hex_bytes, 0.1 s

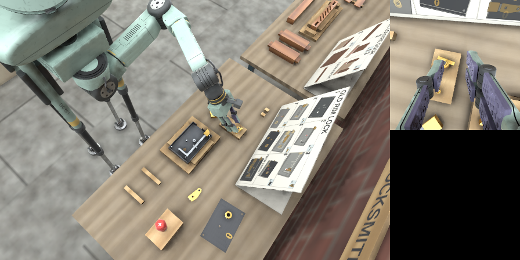R 171 838 438, 49 84 -22, -47 4 -88, 32. Base. Camera 930, 2 90 44, 100 -3 0

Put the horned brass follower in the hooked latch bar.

8117B38437606D2913BCA800800800
